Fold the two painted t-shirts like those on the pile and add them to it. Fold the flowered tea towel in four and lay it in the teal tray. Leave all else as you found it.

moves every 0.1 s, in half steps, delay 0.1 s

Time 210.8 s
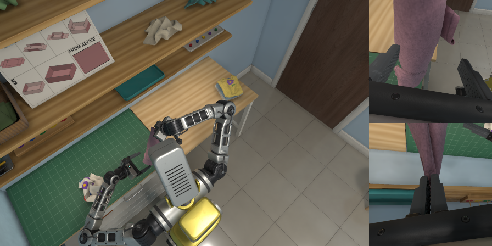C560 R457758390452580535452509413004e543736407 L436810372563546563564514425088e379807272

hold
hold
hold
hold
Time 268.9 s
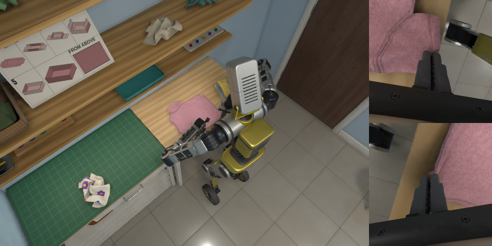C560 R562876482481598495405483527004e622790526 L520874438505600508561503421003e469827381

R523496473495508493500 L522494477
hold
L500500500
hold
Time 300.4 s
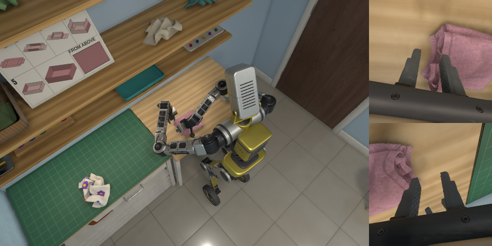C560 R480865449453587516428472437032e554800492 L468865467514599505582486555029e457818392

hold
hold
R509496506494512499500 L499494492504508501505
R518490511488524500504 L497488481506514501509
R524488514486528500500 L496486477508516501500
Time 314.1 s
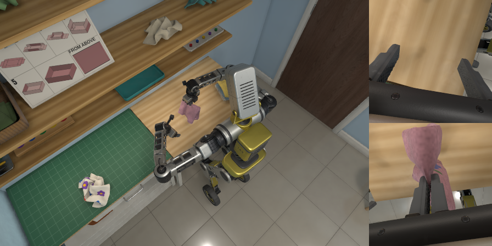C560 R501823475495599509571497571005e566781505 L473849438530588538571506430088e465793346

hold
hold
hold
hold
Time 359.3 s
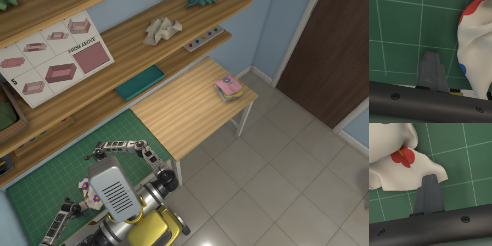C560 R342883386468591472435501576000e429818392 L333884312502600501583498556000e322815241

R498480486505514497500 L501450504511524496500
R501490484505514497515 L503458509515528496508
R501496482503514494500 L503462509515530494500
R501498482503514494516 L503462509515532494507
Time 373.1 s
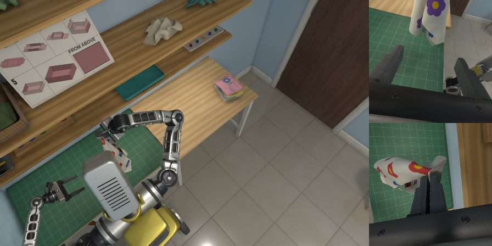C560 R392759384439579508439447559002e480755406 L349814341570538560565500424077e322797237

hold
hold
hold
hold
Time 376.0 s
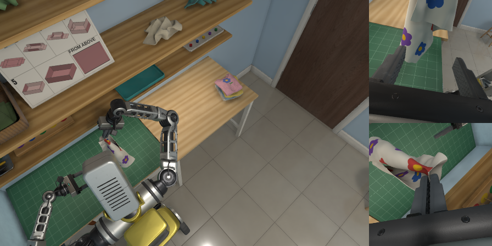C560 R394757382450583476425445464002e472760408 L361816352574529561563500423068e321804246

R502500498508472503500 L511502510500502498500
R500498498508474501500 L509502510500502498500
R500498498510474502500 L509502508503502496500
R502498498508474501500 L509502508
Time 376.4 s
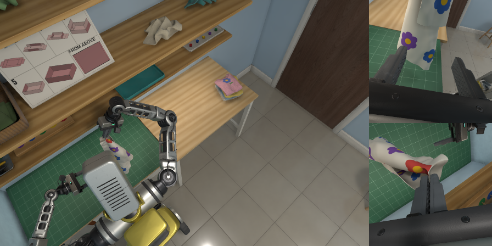C560 R394757382453584472434445449002e470761408 L363816353575528560563500422068e321805248

R502500500504484501500 L505500505
hold
hold
hold
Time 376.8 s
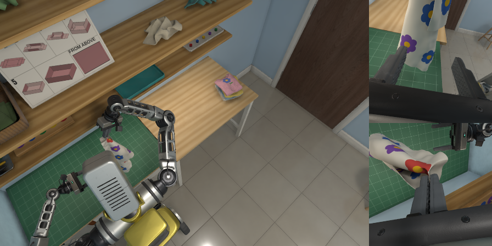C560 R394756382457585469442448437002e468761408 L364816355575526560562500422068e321807249

hold
hold
hold
hold
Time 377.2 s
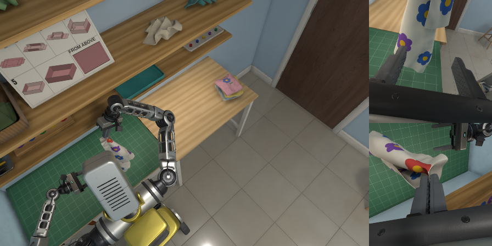C560 R394756382457585469442448437002e468761408 L364816355575526560562500422068e321806249

hold
hold
hold
hold
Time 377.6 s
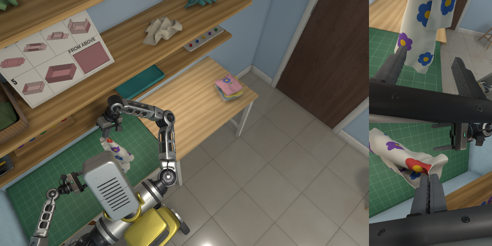C560 R394756382457585469442448437002e468761408 L364816354575526560562500422068e321806249

hold
hold
hold
hold
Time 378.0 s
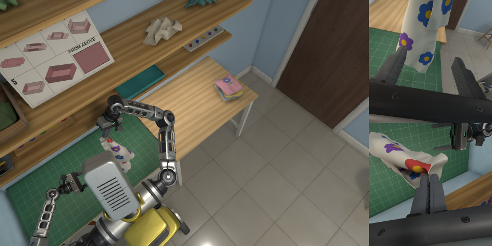C560 R394756382457585469442448437002e468761408 L364816354575526560562500422068e321806249

hold
hold
hold
hold
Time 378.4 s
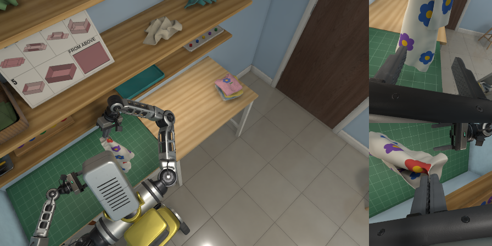C560 R394756382457585469442448437002e468761408 L364816354575526560562500422068e321806249

hold
hold
hold
hold
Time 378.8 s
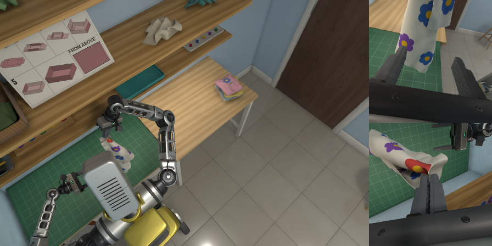C560 R394756382457585469442448437002e468761408 L364816354575526560562500422068e321806249

hold
hold
hold
hold
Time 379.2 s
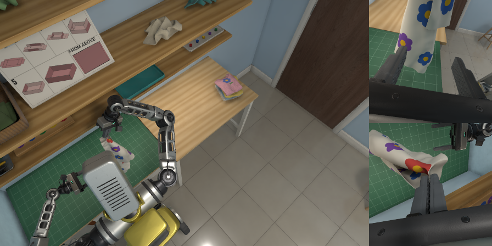C560 R394756382457585469442448437002e468761408 L364816354575526560562500422068e321806249

hold
hold
hold
hold
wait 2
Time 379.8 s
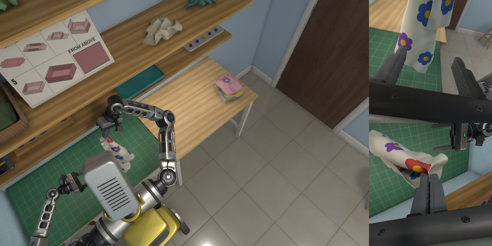C560 R394756382457585469442448437002e468761408 L364816354575526560562500422068e321806249

hold
hold
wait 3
R501498496503490505500 L502500502500504500500
R501498492507480507500 L503500507500506498497
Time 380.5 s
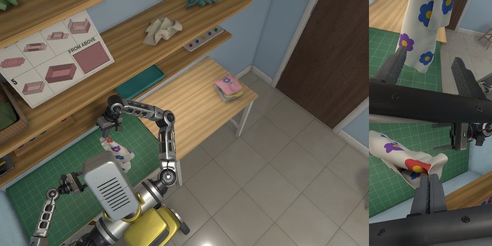C560 R394756382457585469442448437002e468761408 L364816354575526560562500422068e321806249

R499500492509476508500 L503500509500508498500
R499502492507476507500 L501500506500508498500
R501500492507476507500 L501500506502508500500
R501500492509476508500 L503500507502508500500
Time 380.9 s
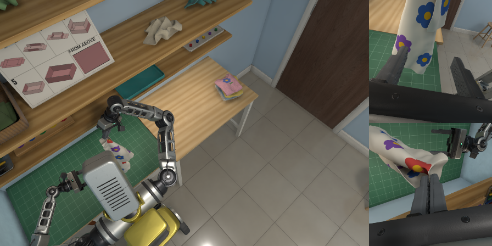C560 R394756380457584467454448428002e467762409 L365816356579525556558500419065e321808253

R501500492509478506500 L503500507500508498500
R501500492507478505500 L503500507500508498496
R501498492507476507500 L501502506500508498500
R501500492507476507500e498500500 L503502507500508500495e499498520
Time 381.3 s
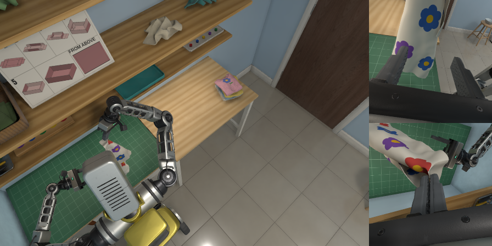C560 R395756378459584464472452417002e465763409 L365816357583524551553500415065e321809257

R501500492507476507500 L501502506500508500500e499496520
R501500492507478507500 L503500507502508498500
R500500490509478508500 L503500507500508498500
R502500490509476508500 L501500506500508498497
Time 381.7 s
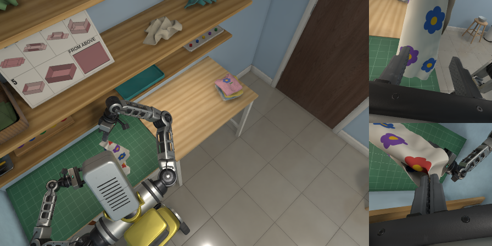C560 R395756377461584462490455411002e464763409 L366816359586523546547500412060e322809261

R501500492507476507500 L501500506500508500500
R501500492507476507500 L503500507500508500500
R501500492507476507500 L503500507502508498500
R501500492507478507500 L501500506502508498500
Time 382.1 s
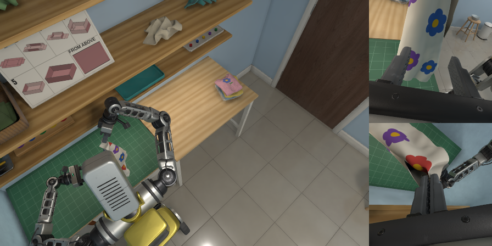C560 R395756375463584460507460409002e462764409 L366816360588523541542500409057e322809266

R501500492507478507500 L501500506500510498500
R501500492507478505500 L503500505500508500497
R501500496506486503500 L502502502500504500500
hold
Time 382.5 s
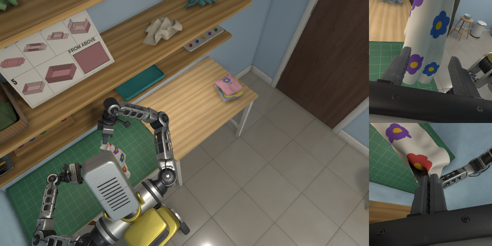C560 R395756373466585459526466410002e459764408 L367816361591521535536500407056e323810270

hold
hold
hold
hold
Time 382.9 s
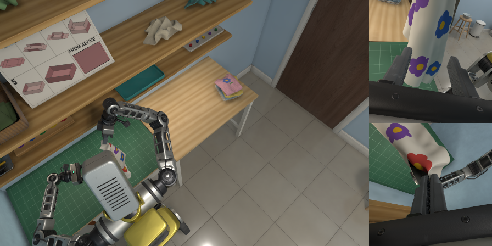C560 R395756373466585459528468410002e459764408 L366817361591521534535500406054e323810271

hold
hold
hold
hold
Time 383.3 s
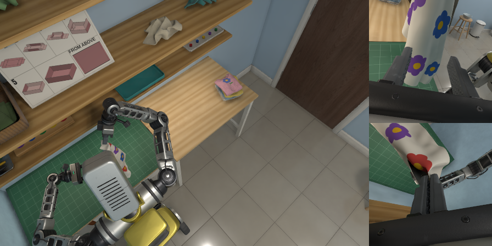C560 R395756373466585459528468410002e459764408 L366817361591521534535500406054e323810271

hold
hold
hold
hold
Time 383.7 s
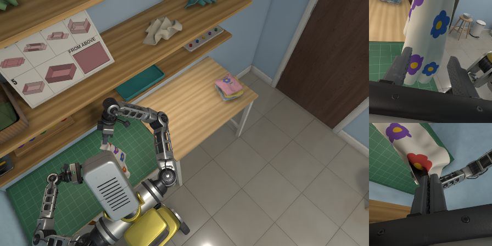C560 R395756373466585459528468410002e459764408 L366817361591521535535500406054e323810271

hold
hold
hold
hold
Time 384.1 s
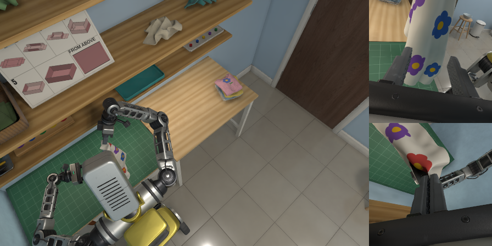C560 R395756373466585459528468410002e459764408 L366817361591521535535500406054e323810271

hold
hold
hold
hold
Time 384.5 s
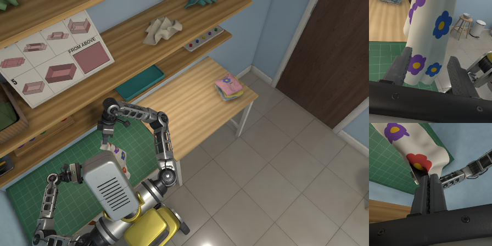C560 R395756373466585459528468410002e459764408 L366817361591521535535500406054e323810271

hold
hold
hold
hold
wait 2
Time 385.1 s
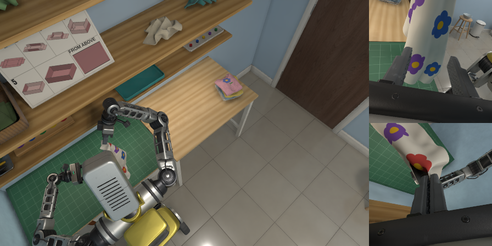C560 R395756373466585459528468410002e459764408 L366817361591521535535500406054e323810271

hold
hold
hold
hold
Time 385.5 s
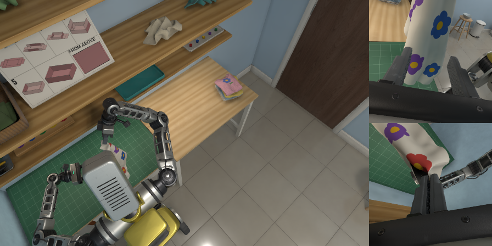C560 R395756373466585459528468410002e459764408 L366817361591521535535500406054e323810271

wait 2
R500500500500510500500 L498498498500498500500
R500500502500520500500 L499498494500494500500
R501498504500524502500 L498498489500494500500
R501500504500524502500 L498500489500494500500
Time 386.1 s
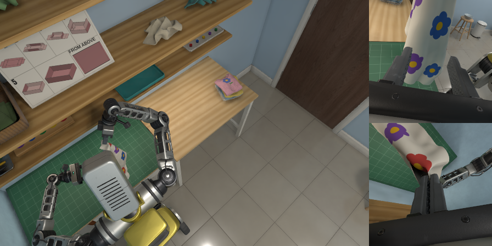C560 R395756373463585462521467408002e460764409 L366816361591521536537500407054e322810269

R499500504500524500500 L497500491500494500500
R499500504500524500500 L497498491500494500500
R502500502500524500500 L495498491500492500500
R501500504500524500500 L495498491500492500500
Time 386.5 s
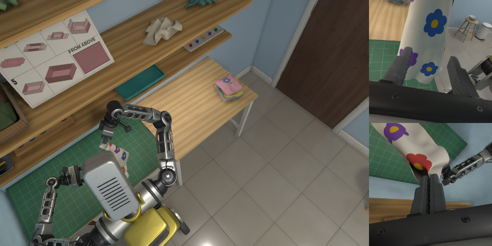C560 R395756374457585468506467406002e464763409 L366816359589521540541500409054e322810265

R501500504500524500500 L497498491500494500500
R501500504500524500500 L497498491500494500500
R501498504500526500500 L497500491500494500500
R501498504500526500500e517486497 L496500489500494500500
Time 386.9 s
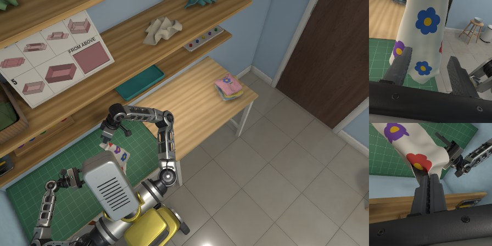C560 R396756375452585477487467406002e467762409 L365816357587521545546500411054e322809260

R501500504500524500500 L498498489500494500500
R501500504500524500500 L497498491500494500500
R501500504500524500500 L499498494500494500500
R501500504500524500500 L501500494500494500500
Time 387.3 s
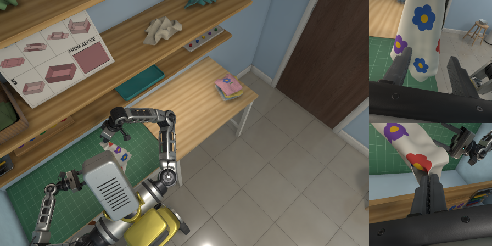C560 R396756376449585486472467410002e470760408 L364816355585521549550500413054e322809256

R501500504500524500500 L503500494500492500500
R499500504500524500500 L503500496500492498500
R499500504500526500500 L501498496500494500500
R499500504500526500500 L501498494500494500500
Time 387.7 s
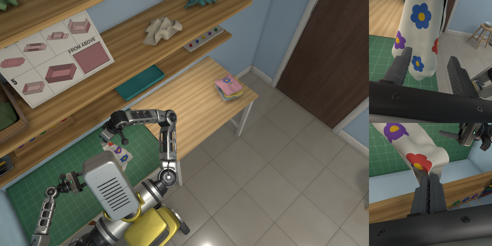C560 R396756377447585496454467418002e471758408 L365816354582521554555500417054e322809252

R501498504500524500500 L503498494500494500500
R501500504500524500500 L503500494500494500500
R501500504500526500500 L501500496500494500500
R501500504500526500500e510476491 L501500496500494500500
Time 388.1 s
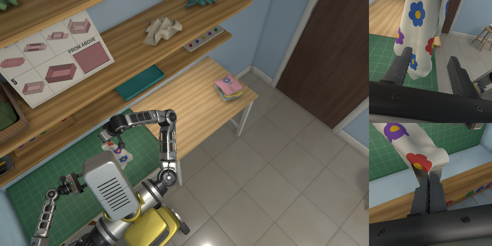C560 R396756377447585506439467428002e471755407 L365815352579521557559500419054e322808249

R502500502500524500500e518470489 L503498494500494500500
R504498503500524502500 L503498494500492500500
R501500504500524502500 L503500494500494500500
R501500504500524500500 L501500496500494500500
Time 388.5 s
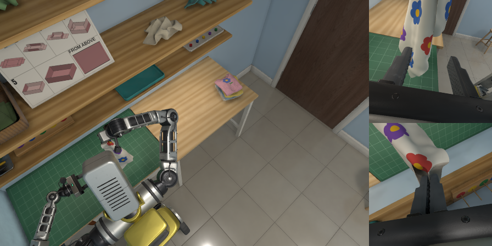C560 R397756378449584516426467441002e473750405 L366815351576521561563500422054e322807246

hold
R500500500500504500500
hold
hold
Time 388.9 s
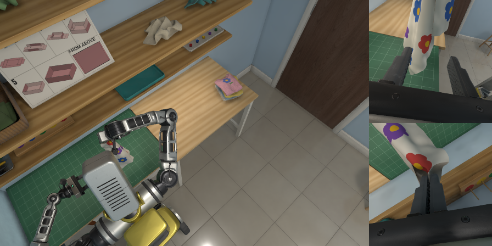C560 R397756379451584522420467449002e472748404 L366815351574521564565500424054e323806244

hold
hold
hold
hold
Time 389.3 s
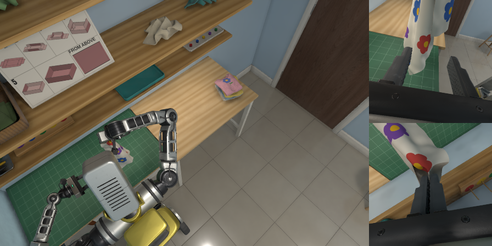C560 R397756379451584522420467449002e472748404 L366815351574521563565500424054e323806244

hold
hold
hold
hold
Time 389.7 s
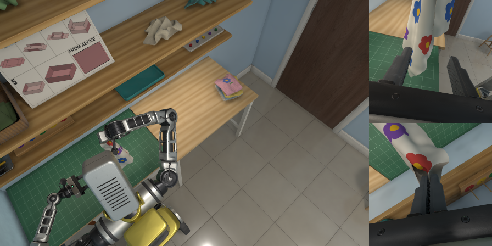C560 R397756379451584522421467449002e472749404 L366815351574521563565500424054e323806244

hold
hold
R504500511500510500500e513490494 L506500503500498500500
R509500520500518500500e524484492 L513500506500496500503
R512500524500520500500e519486493 L517500509500494500500
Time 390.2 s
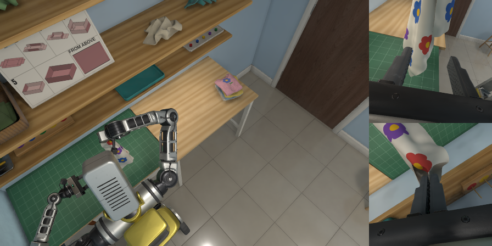C560 R397756380452584524418467453002e473748404 L367815351574521564566500425056e322807244

R510502524500520500500 L516500511500494500500
R508502524500520500500 L516500511500494500500
R510500524500520500500e511492494 L515500508500494500500
R510500524500520500500e513490492 L515500508500494500500
